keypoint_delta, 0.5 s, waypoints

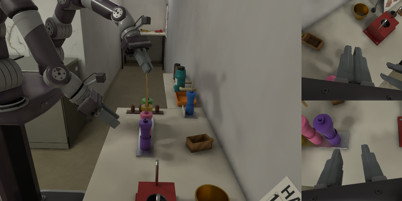R -114 340 629, 69 71 13, 19 -1 -98, 34. L -6 186 723, 45 70 -55, -78 0 -63, 5. Base. Camera 519, 1 39 92, 100 -2 0

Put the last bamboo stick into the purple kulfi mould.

R501500501 L501604495496498496490499489 B500500500
